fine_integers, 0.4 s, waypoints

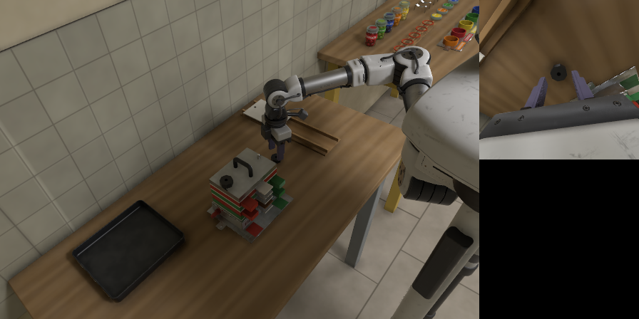R 693 25 50, 0 0 -100, -97 23 0, 48. Base. Camera 53 582 856, 60 -39 -70, -60 -80 -7
69266,2546,4978,-19506,24613,22,4843,0,0,0

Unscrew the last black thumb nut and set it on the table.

67766,6923,15865,-14020,28194,35,4843,-1,4,2
